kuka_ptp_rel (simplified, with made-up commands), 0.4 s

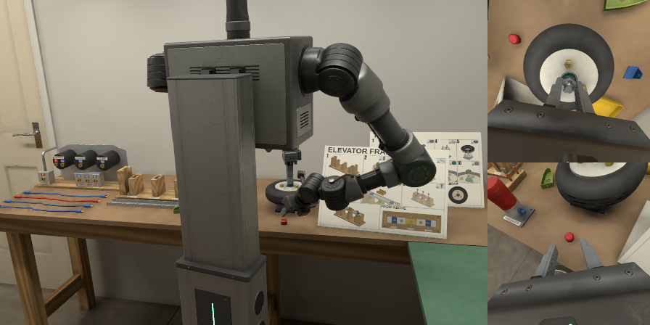R joints 37 31 -117 116 38 -48 -144, 331 -32 866, 51 56 -66, 74 -67 0, 44. L joints 79 1 -108 73 -70 -5 99, 521 37 924, 0 0 -100, 90 44 0, 24. Torso joints 887. Base. Camera -989 -513 1444, 86 43 -27, 43 -90 -5

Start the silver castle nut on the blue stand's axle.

R: PTP_REL {A1 0.13, A2 0.07, A3 0.02, A4 0.13, A5 -0.15, A6 -0.07, A7 0.15}
L: PTP_REL {A1 4.35, A2 -1.72, A3 -8.97, A4 1.57, A5 7.24, A6 5.88, A7 -36.63}
L: GRIP(0.1)
SET_torso({t1 -0.9})
